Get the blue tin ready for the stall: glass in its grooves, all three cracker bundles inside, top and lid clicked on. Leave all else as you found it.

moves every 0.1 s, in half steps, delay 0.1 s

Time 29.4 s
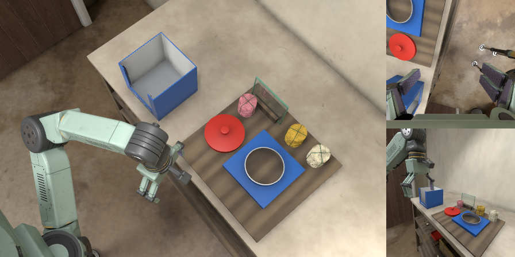C569 R478740312507600501446505416120e401727337

hold
R500496500
R500488500e500488500
R500474500e500474500
R500462500e500462500
R500452500e501456498
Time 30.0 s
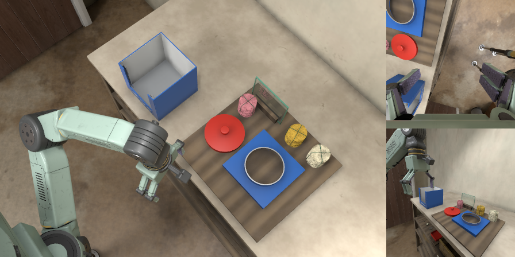C569 R478737312507600501446505416120e402725337

R500450500e501454498
R500450500e501454498
R500456500e500456500
R500458500e500458500
R500462500e499460502
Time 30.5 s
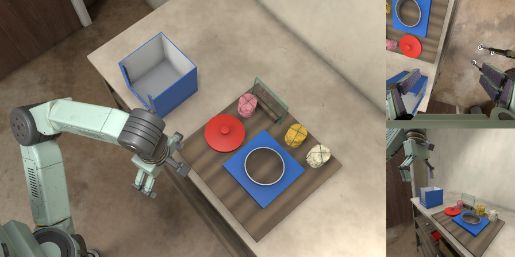C569 R478724312507600501446505416120e402713337

R500458500e500458500
R500460500e500458500
R500456500e500458500
R500460500e500460500
R500460500e500460500
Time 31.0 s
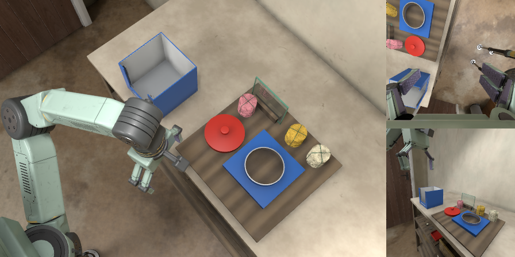C569 R478712312507600501446505416120e402702337

R500462500e500460500
R500458500e500458500
R500460500e499458502
R500470500e497464505
R500482500e496476503
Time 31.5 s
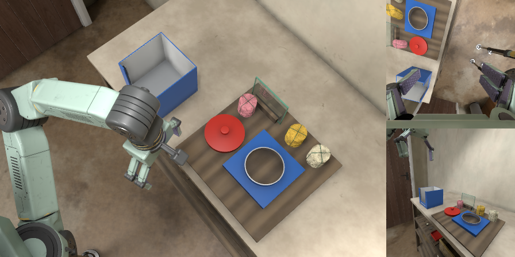C569 R478702312507600501446505416120e402691337

R500494500
hold
hold
hold
B503501500
B512505500
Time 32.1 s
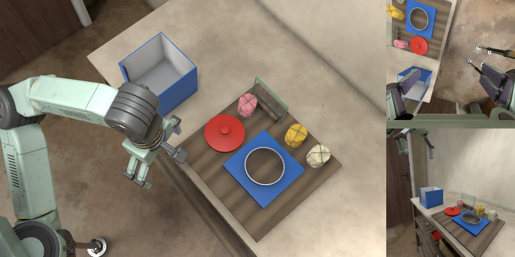C569 R478701312507600501446505416120e401688337

B527511500
B540516499
B547519499
B545518499
B536514500
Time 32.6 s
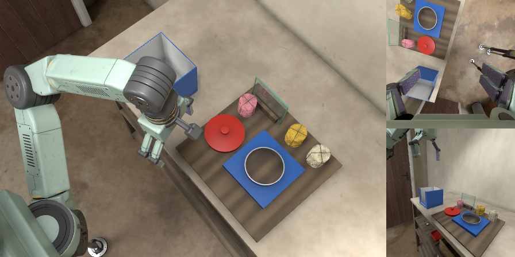C569 R486701327507600501446505416120e409688351

B521508500
hold
hold
hold
hold
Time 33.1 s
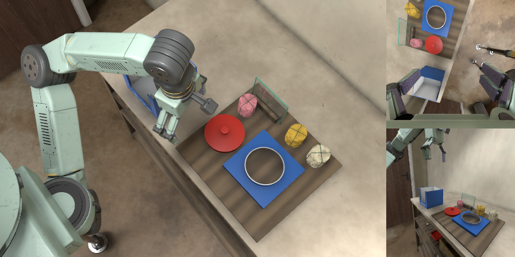C569 R491701337507600501446505416120e415688361

hold
hold
hold
R517512511505502494494
R536528525512504486483
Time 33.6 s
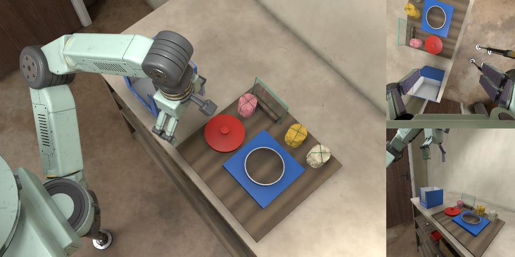C569 R491700336507600501446505416120e415688361

R557544538517506480500
R569554544521508477476
R577558551522510475500
R581560553522510475481
R581560553519508480500
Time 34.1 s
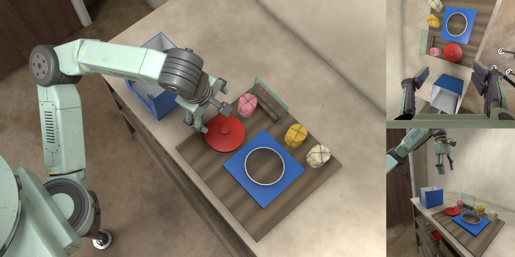C569 R508714348526595517443530423091e416695365

R577560551514508485482
R577560551508510493500
R579562552504510502481
R579562552496510512500
R577562551491510518481
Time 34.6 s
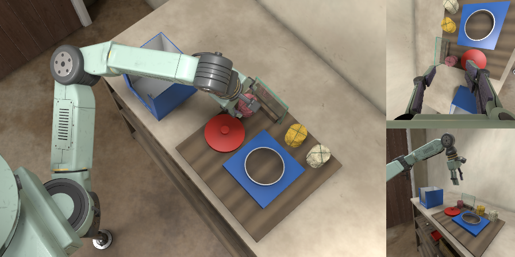C569 R529730361533592522439538431062e425704370

R576562550488510523500
R574562549486510527483
R573560546484510528500
R568554544484508528490
R552542534485506524500
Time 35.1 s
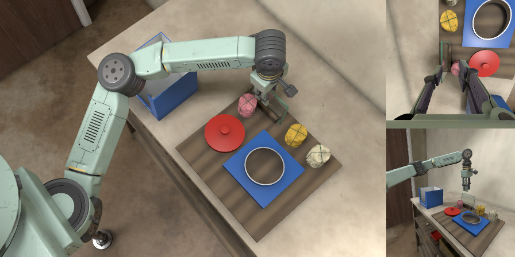C569 R548746374511599506426513433036e451710367

R535528520491504518500
R515512510495502509500
R505502503
hold
hold
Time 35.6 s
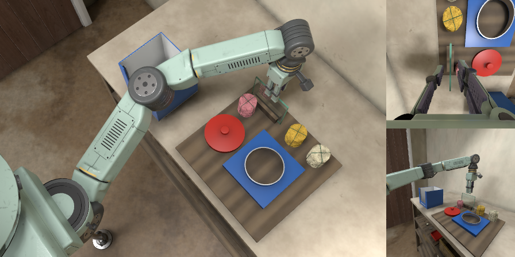C569 R554751378500600499424499435032e469713359

R502518501503502499496
R502536501503502499487
R500544500
R501540498500500500486
R501532498
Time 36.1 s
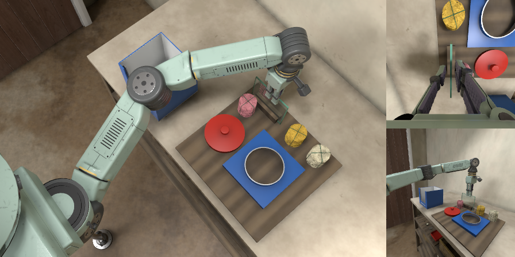C569 R554759378500600501424501436017e468716361

R500522500
R499512502
hold
hold
R500500500500500500486
hold
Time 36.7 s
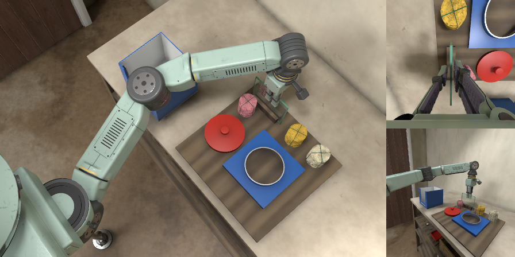C569 R555763378500600501424501436014e467719362

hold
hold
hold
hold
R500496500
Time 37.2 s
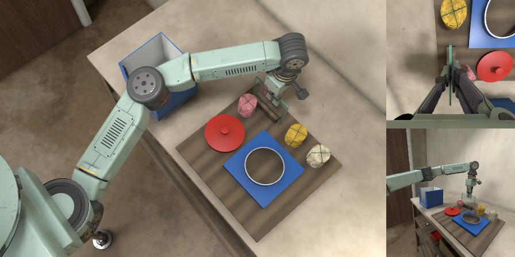C569 R555763378500600501424501436004e467719362

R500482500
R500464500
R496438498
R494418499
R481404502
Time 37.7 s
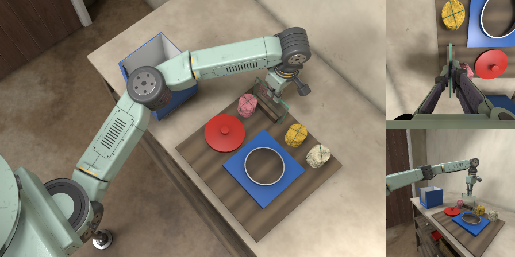C569 R554756378500600501424501436006e468715361

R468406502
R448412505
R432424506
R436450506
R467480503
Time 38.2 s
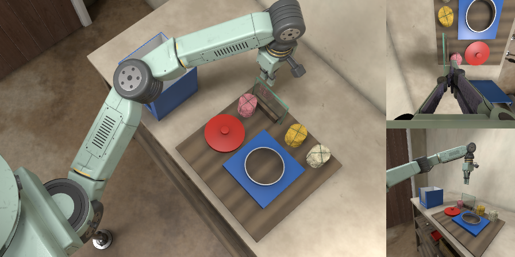C569 R546734379501600501424501436000e461703360

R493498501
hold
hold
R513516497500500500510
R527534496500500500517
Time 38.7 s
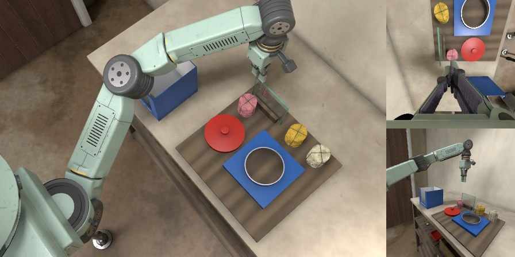C569 R539729380500600501423501436000e457702361

R540552496
R545560496500500500524
R545566496500500500500
R543564495498500499513
R535552498
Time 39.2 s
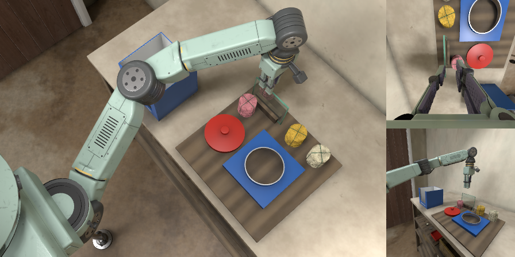C569 R549742378500600501423500436027e465708360

R523538498
R513520497
hold
hold
hold
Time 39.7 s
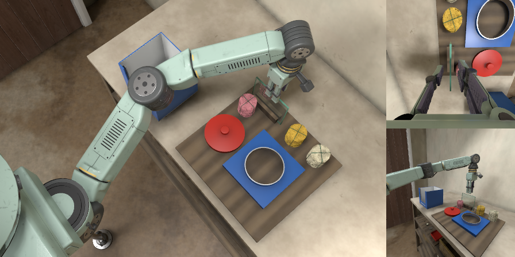C569 R555751378500600500423500436033e469713359

R499516502500498500496
R499536502499498502486
R499546502
R500542500500500500487
R500532500
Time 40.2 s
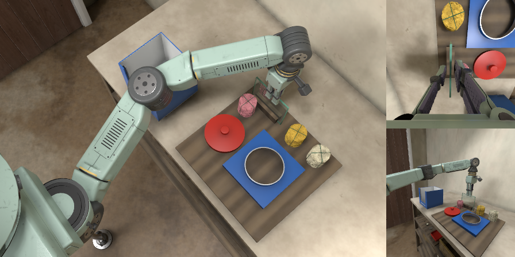C569 R555758378500600500424499435016e468716361

R500524500
R500514500
hold
hold
R500500500500500500486
hold
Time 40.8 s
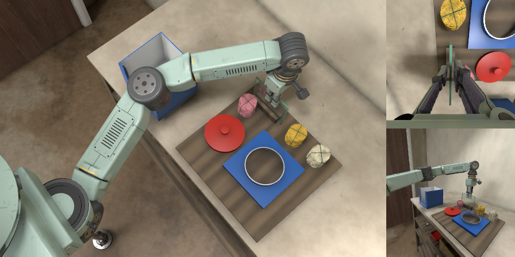C569 R555763378500600500424500435015e467718362

hold
hold
hold
hold
R500490500
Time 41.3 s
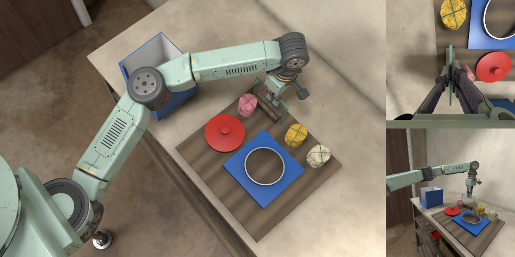C569 R555763378500600500424500435004e467718362

R500474500
R498450499
R496426500
R488408501
R475404501
